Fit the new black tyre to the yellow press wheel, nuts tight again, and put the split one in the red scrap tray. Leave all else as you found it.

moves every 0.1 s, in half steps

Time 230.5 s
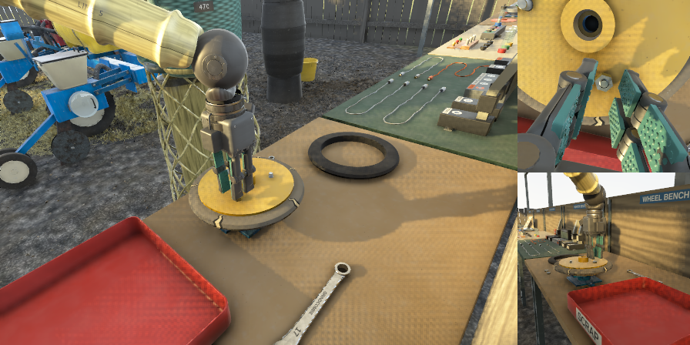C534 R488587369500600500573500431024e379479385

R500524500
R500514500e502510499
Re500508500
R501500502500500500476
R502498499
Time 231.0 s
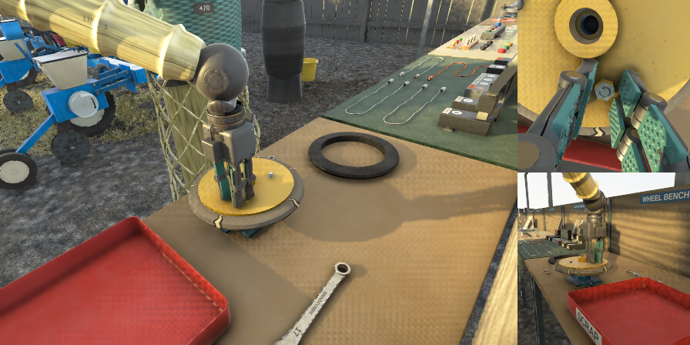C534 R487591369500600500573500431025e380481384

hold
hold
hold
hold
hold
hold
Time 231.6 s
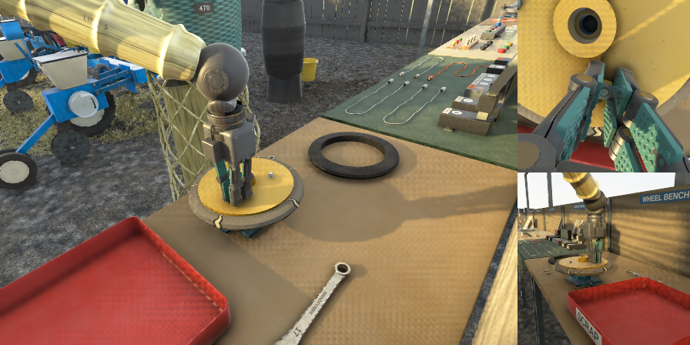C534 R488591369500600500573500431012e380481384

R501500502500458500500e496506499
R501500502500414500500
R500500500500398500500e500500500
R500500500500398500500e498502501
R500500500500396500500e498504501
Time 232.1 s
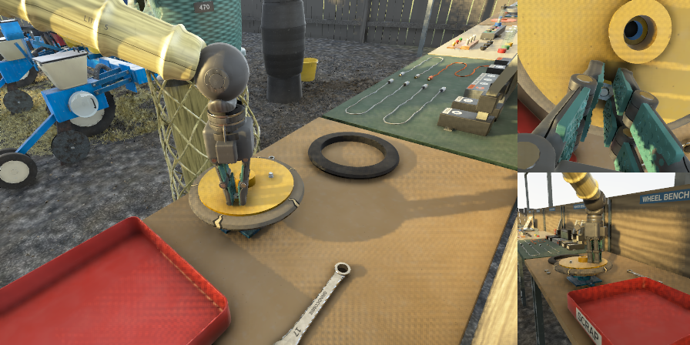C534 R488591369500600500600500503012e380481384

R500500500500396500500e494504500
R500500500500396500500
R500500500500396500500e500500500
R500500500500396500500e498506501
R500500500500398500500e498504501
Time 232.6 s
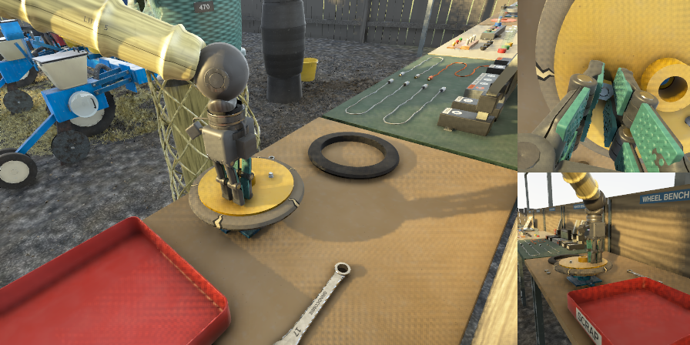C534 R488590369500600500554500584012e379482384

R500500500500398500500e500502500
R500500500500396500500e500504500
R500500500501396502500e500502500
R500500500501398502500e500502500
R500500500500398500500e500502500
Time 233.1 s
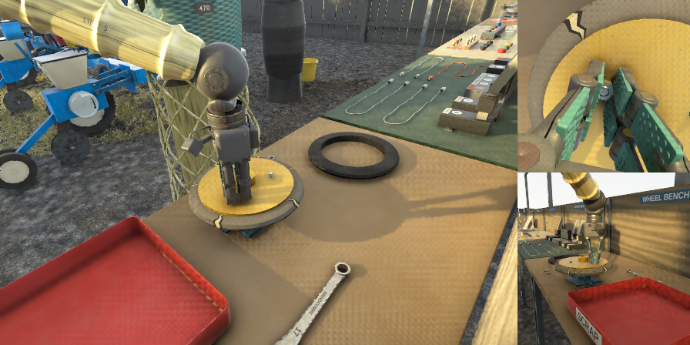C534 R488590369500600500462500592012e379483384

R500500500500396500500e500502500
R500500500501396502500e502502499
R500500500501396502500e502502499
R500500500501396502500e502502499
R500500500501396502500
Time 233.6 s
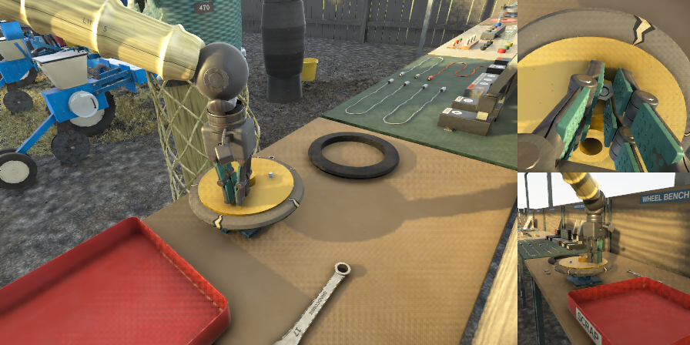C534 R488590369500600500402500520012e379483384

R500500500501396502500e502500499
R500500500501398502500e500504500
R500500500501398502500e500502500
R500500500501396502500e502500499
R501500502501398502500e502500499
